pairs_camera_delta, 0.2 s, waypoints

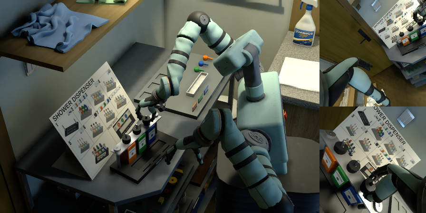R -53 48 1883, 2 79 62, -92 -23 32, 33, tips 12 18 103, 21 64 105, 5 63 105. L 78 168 1435, 2 79 61, 99 7 -13, 81, tips 13 10 103, 18 -89 104, 3 -90 105. Base. Camera 1329, -2 -79 -61

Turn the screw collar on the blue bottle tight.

R: position x=+0 y=+1 z=-1 rotation rx=-0.4 ry=-16.1 rz=-12.6 grip=-1 thumb thumb_x=+1 thumb_y=+1 thumb_z=+0 index index_x=+0 index_y=+0 index_z=+0 middle middle_x=+0 middle_y=+0 middle_z=+0 | L: position x=+0 y=+0 z=+0 rotation rx=-0.1 ry=+0.0 rz=+0.0 | base forward=+0 left=+0 turn_left=+0.0
